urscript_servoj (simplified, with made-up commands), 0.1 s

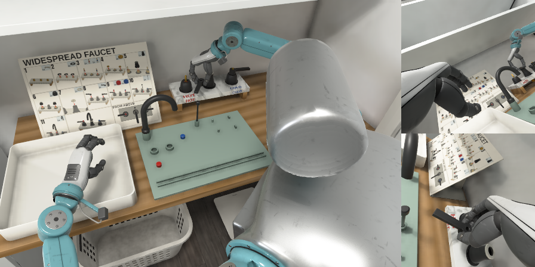R joints 96 67 -71 97 78 -69 20, 583 -367 137, 0 0 -100, 98 17 0, 18, tips 16 29 124, 22 62 125, 4 63 125. L joints 48 42 -34 98 126 -29 -57, 588 109 148, 35 -78 -52, -37 39 -84, 40, tips 15 -19 124, 21 -75 125, 4 -74 125. Torso joints 230. Base. Camera 81 375 709, 40 -60 -69, -82 -57 2
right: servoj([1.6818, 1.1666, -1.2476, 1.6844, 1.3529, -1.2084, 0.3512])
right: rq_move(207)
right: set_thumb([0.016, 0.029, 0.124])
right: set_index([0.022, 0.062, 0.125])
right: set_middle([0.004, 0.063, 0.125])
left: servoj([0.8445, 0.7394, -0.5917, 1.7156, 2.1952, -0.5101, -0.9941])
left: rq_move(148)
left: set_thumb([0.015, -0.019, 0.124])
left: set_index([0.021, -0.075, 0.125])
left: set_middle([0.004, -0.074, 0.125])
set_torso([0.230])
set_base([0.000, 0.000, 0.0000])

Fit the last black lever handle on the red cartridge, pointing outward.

right: servoj([1.7026, 1.1187, -1.2561, 1.6679, 1.2380, -1.2729, 0.5524])
right: rq_move(246)
right: set_thumb([0.017, 0.048, 0.119])
right: set_index([0.021, 0.052, 0.122])
right: set_middle([0.005, 0.054, 0.122])
left: set_thumb([0.014, -0.019, 0.124])
left: set_middle([0.004, -0.075, 0.125])
set_base([0.000, 0.000, -0.0005])
